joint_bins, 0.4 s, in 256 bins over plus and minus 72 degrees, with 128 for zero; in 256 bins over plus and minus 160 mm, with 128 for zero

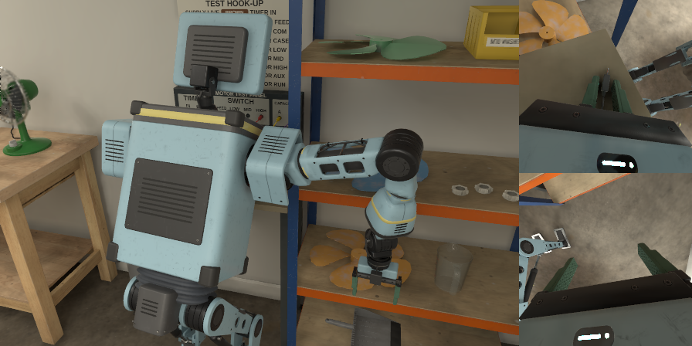R joints 50 115 -97 125 -126 19 -147, 103 -545 713, 0 -1 -100, 0 -100 1, 110. L joints 103 21 -92 101 105 -55 -51, 382 -70 836, -34 -57 -74, -86 51 0, 23. Torso joints 381. Base. Camera -914 -599 1611, 83 35 -44, 37 -93 -3

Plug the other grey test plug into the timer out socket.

128 128 128 128 128 128 128 255 128 128 128 128 127 129 129 0 128 128 128 128
